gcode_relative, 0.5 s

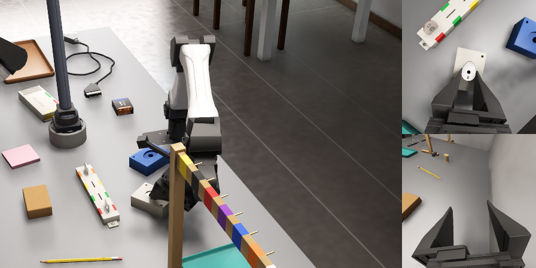R 275 -325 120, 90 21 -38, 35 -87 34, 75. L 344 153 46, -32 -31 -90, -67 74 -1, 29. Camera 1553 -193 1031, -78 29 -55, 32 95 4

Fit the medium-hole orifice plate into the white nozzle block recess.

T2 G91 G1 X-4.6 Y-2.2 Z-1.3 A0.3 B0.9 C0.1 S0.0
